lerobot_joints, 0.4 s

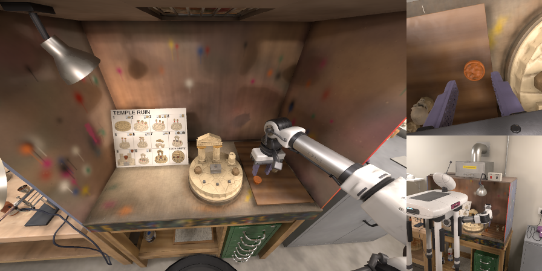R joints 90 103 -87 110 -77 89 15, 622 -265 963, -1 0 -100, -7 100 0, 46. Torso joints 627. Base. Head -2 36. Camera 257 -4 1433, 80 -3 -59, -4 -100 0
{"j1.pos": 90.5, "j2.pos": 102.7, "j3.pos": -87.0, "j4.pos": 109.6, "j5.pos": -77.0, "j6.pos": 88.8, "j7.pos": 15.0, "grip.pos": 42, "t1.pos": 626.7, "forward.pos": 0.0, "left.pos": 0.0, "turn_left.pos": 0.0, "pan.pos": -2.2, "tilt.pos": 36.5}

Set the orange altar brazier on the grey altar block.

{"j1.pos": 90.5, "j2.pos": 101.9, "j3.pos": -87.9, "j4.pos": 109.9, "j5.pos": -77.9, "j6.pos": 87.9, "j7.pos": 15.1, "grip.pos": 42, "t1.pos": 626.7, "forward.pos": 0.0, "left.pos": 0.0, "turn_left.pos": 0.0, "pan.pos": -2.2, "tilt.pos": 36.5}
